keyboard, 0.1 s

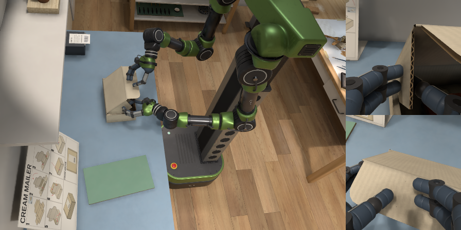R -11 1105 865, -53 77 -37, -58 -1 81, 24, tips 0 -21 146, 12 20 147, -12 21 147. L -36 1197 767, -98 21 0, 0 0 100, 0, tips 0 8 144, 12 -8 144, -12 -9 146. Base. Camera 1313, 14 84 53, 99 -17 0

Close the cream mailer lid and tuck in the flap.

R> x1 L> thumb 0 2 0 index 0 -3 1 middle 0 -2 0
